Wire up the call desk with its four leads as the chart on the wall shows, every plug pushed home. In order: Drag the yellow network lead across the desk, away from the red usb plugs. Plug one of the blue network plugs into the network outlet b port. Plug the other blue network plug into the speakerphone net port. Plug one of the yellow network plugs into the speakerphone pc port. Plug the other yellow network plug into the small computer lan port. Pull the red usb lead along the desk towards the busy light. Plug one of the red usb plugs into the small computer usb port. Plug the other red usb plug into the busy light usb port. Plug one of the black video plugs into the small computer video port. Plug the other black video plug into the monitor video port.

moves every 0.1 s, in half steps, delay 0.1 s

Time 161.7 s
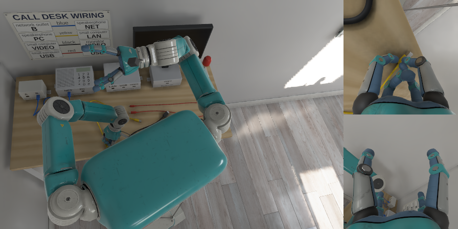C563 R466641349405508471471504596126t500427623i572500623m500572623r428500623e542686411 L464793348470592476538488408000t500511622i515500622m500517579r497500621e430697338

L499504495511510504500t500501501r504500500
Lt500502501r502500498
Lt500503501r499500498
hold
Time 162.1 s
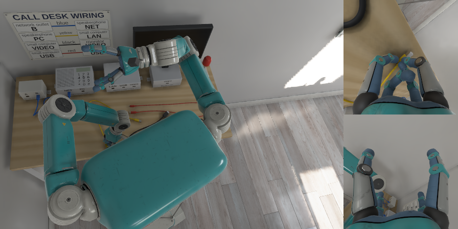C563 R467641349405508471471504596126t500427623i572500623m500572623r428500623e542686411 L464793348467593484533495406000t500511622i515500622m500517579r499500622e431694339

L497506498501500498500t500504501r497500499
L495504497507500492500t500505502r498500500
L493504496515500483500t500506503
L491502495519500476500t500507504
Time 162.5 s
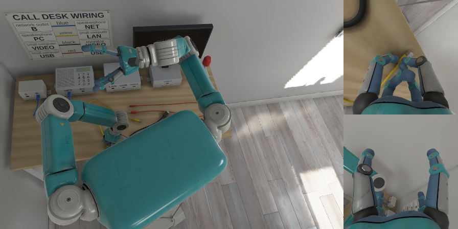C563 R467641349405507471471504596126t500427623i572500623m500572623r428500623e542686411 L464793347471595487533497406000t500512621i515500622m500517579r496500620e430694338

L490502494520500474500
L491502492521500473500t500507504
L489502491521502473500t500507504
L489502491519502476500t500506504e447500469
